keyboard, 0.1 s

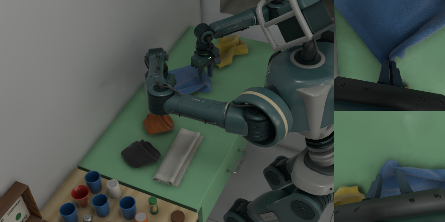R 46 1331 1600, 1 100 0, -74 1 -67, 34. L -125 1353 1519, 4 100 5, 87 0 -49, 4. Base. Camera 2174, -6 68 73, 100 8 0

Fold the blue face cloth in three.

R> r1 w1 q1 z6 L> x4
